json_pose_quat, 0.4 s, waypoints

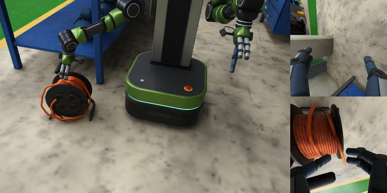R 315 -524 296, 28 -13 -95, 93 27 24, 33, tips 0 -25 129, 12 24 130, -12 24 130. L 428 280 604, 77 0 -64, -64 0 -77, 126, tips 0 75 145, 12 -74 147, -12 -74 147. Camera 1296 75 1042, -78 -13 -61, -21 98 7
{"right": {"position": [0.315, -0.524, 0.296], "rotation": [0.155, 0.604, 0.781, 0.034], "gripper": 0.033, "thumb": [0.000, -0.025, 0.129], "index": [0.012, 0.024, 0.130], "middle": [-0.012, 0.024, 0.130]}, "left": {"position": [0.428, 0.280, 0.604], "rotation": [0.299, -0.641, 0.640, -0.299], "gripper": 0.126, "thumb": [0.000, 0.075, 0.145], "index": [0.012, -0.074, 0.147], "middle": [-0.012, -0.074, 0.147]}}

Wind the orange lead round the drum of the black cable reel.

{"right": {"position": [0.338, -0.531, 0.256], "rotation": [0.151, 0.567, 0.808, 0.041], "thumb": [0.000, -0.026, 0.130]}}
